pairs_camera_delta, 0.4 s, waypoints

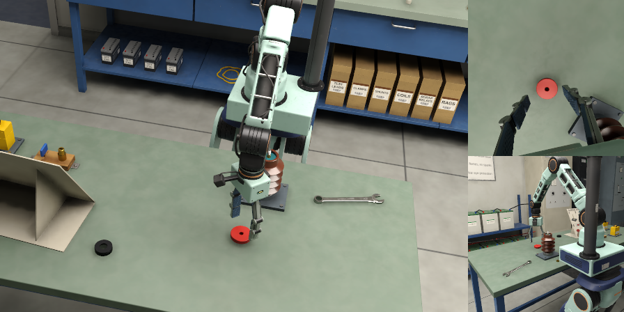R 28 177 1576, -8 76 64, -51 -58 63, 81. Base. Camera 1205, 8 -76 -64

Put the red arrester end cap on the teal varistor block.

position x=-8 y=+25 z=+23 rotation rx=+0.0 ry=+0.7 rz=+0.0
